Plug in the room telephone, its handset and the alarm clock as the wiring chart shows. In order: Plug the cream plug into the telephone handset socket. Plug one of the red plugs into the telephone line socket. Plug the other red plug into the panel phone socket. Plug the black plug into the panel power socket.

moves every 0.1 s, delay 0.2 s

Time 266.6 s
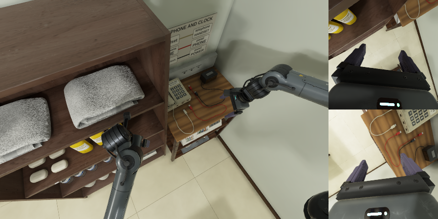C562 R578676350474595515487481597094e637580285 L470670302513596524597492478094e457647209

hold
R500501500
R498504501501502500500
R495509502502504501500
R492515503503506502500
R489521504504510502500
R487526504505513503500e495512503
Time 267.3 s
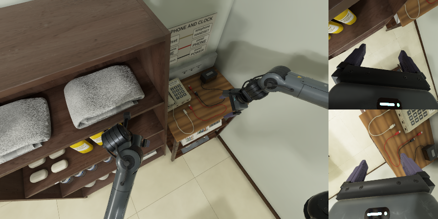C562 R577678351474595518491479597094e637582285 L470670302513596524597492478094e457648209

R485529503505515504500e495512503
R484531501506518505500e494516502
R483533498507521506500e493518502
R484533494507523507500e492519502
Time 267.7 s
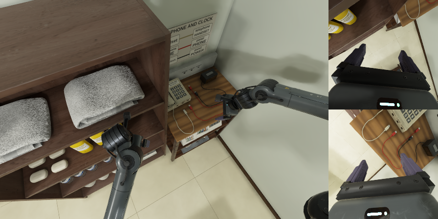C562 R571690352474592530513472595094e634589286 L470670302513596524597492478094e457648209

R485531491507526508500e491521501
R488530486507528509500e490522500
R491528481507529511500e489522500
R495526477506530511500e489522499
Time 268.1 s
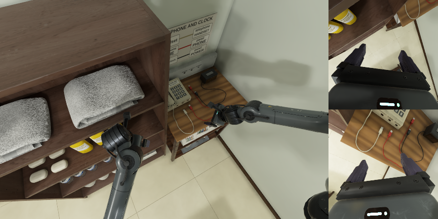C562 R565703350478586546544467583094e632595287 L470670302513596524597492478094e457647209

R499523473505531511500e488522499
R504520469505531512500e488521499
R508516466505531512500e488520498
R511513464504530510500e488519498
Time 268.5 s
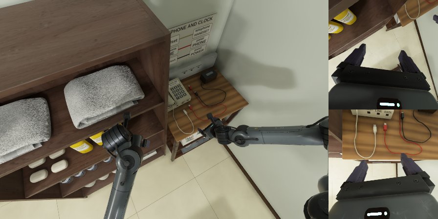C562 R562716338491578562585473546094e625607287 L470670302513596524597492478094e457648209

R513511464504528509500e488517498
R515509466504525509500e489516498
R516507467503523508500e490514498
R515505470502521507500e491512498
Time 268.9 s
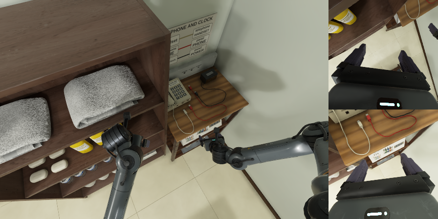C562 R567721324506574566599485508094e622613286 L470670302513596524597492478094e457647209

R513504474502518505500e492510498
R511503479502514504500e493508498
R508502485501510503500e495505499
R505501491501506501500
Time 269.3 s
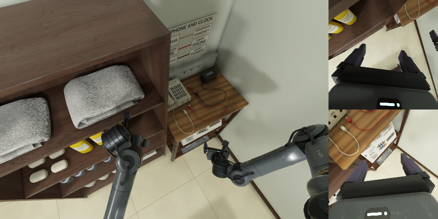C562 R573723311519573565597497476094e618618285 L470670302513596524597492478094e457647209

R502500497
R500500499500500500500
hold
R501500500
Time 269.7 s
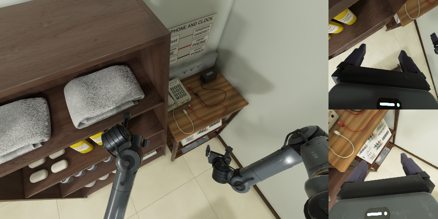C562 R576724306523573564594500466094e616620285 L470670302513596524597492478094e457647209

hold
B500497504
B499490512
B498482522
B498473533
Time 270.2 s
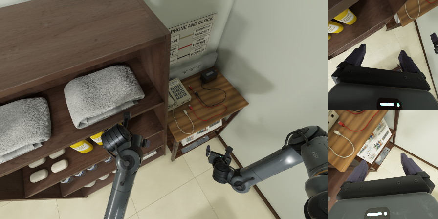C562 R576724306523573564594500466094e617620285 L470670302513596524597492479094e457647209

B498465543
B497457552
B497451560
B497446566
